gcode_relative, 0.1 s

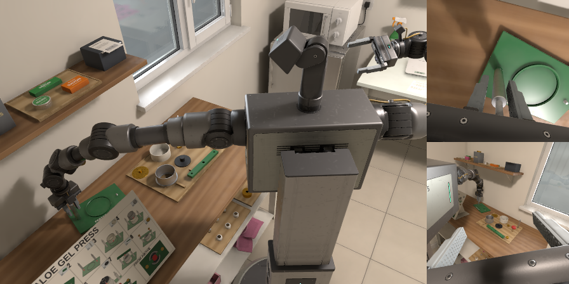R 374 -235 556, -4 99 -15, 92 10 38, 110. L 98 889 78, 0 0 -100, 83 -56 0, 30. Base. Camera -723 218 1156, 74 6 -66, 2 -100 -7

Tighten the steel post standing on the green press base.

T2 G91 G1 X0.0 Y0.0 Z0.0 A0.0 B0.0 C12.7 S30.5
